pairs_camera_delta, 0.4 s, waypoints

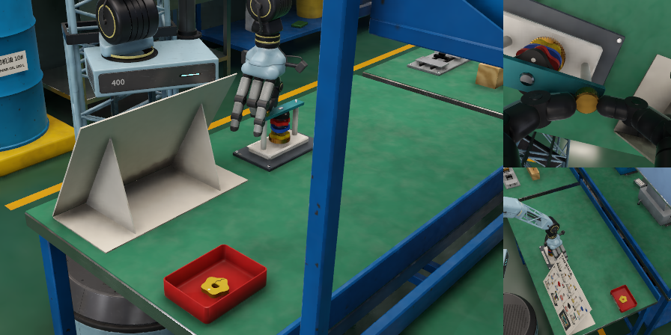R 30 -136 1660, -4 89 46, -44 39 -81, 19, tips 0 -23 157, 30 95 176, 0 19 160, -30 98 175. Base. Camera 1640, 2 -88 -47

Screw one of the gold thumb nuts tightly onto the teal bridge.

position x=-1 y=+0 z=+1 rotation rx=+0.0 ry=+1.1 rz=+0.7 grip=-15 thumb thumb_x=+0 thumb_y=+3 thumb_z=-1 index index_x=+0 index_y=+0 index_z=+0 middle middle_x=+0 middle_y=-5 middle_z=-2 ring ring_x=+0 ring_y=-1 ring_z=+0 | base forward=+0 left=+0 turn_left=+0.0
